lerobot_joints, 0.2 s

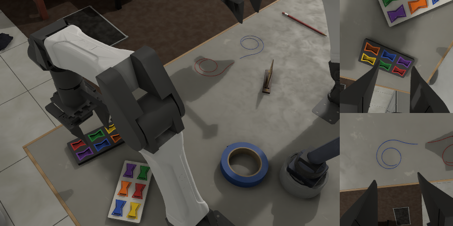R joints 1 30 69 85 90 2, 401 -295 112, -8 0 -100, 2 100 0, 75. L joints 0 24 81 77 89 1, 386 295 99, -4 -2 -100, -2 100 -2, 58. Camera -67 511 771, 44 -44 -78, -71 -71 0
{"right_j1.pos": 0.5, "right_j2.pos": 30.3, "right_j3.pos": 69.1, "right_j4.pos": 85.4, "right_j5.pos": 89.7, "right_j6.pos": 1.6, "right_grip.pos": 100, "left_j1.pos": 0.3, "left_j2.pos": 23.8, "left_j3.pos": 81.1, "left_j4.pos": 77.2, "left_j5.pos": 89.0, "left_j6.pos": 1.2, "left_grip.pos": 77}

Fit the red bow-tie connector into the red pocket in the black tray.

{"right_j1.pos": 0.5, "right_j2.pos": 30.3, "right_j3.pos": 69.1, "right_j4.pos": 85.4, "right_j5.pos": 89.7, "right_j6.pos": 1.6, "right_grip.pos": 100, "left_j1.pos": -0.3, "left_j2.pos": 16.6, "left_j3.pos": 92.4, "left_j4.pos": 72.8, "left_j5.pos": 89.2, "left_j6.pos": 6.6, "left_grip.pos": 67}
